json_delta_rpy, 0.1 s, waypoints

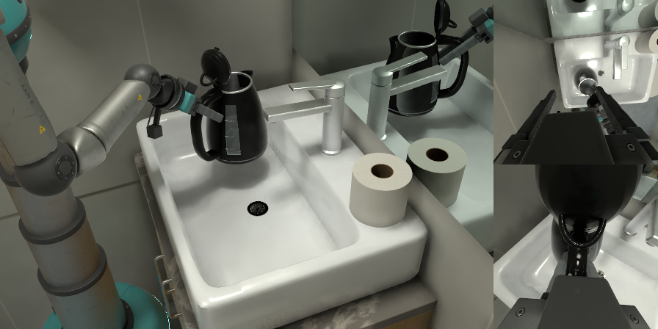R 391 42 244, 63 33 -71, 47 -88 1, 26. L 541 128 521, 0 0 -100, 0 -100 0, 80. Camera 170 -913 904, 23 74 -64, 94 -34 -6

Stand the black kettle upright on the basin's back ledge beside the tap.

{"right": {"position": {"x": 27.4, "y": 29.2, "z": 57.2}, "rotation": {"roll": 1.0, "pitch": -1.5, "yaw": 0.2}, "grip": 0.00}, "left": {"position": {"x": -0.8, "y": -0.1, "z": 0.2}}}
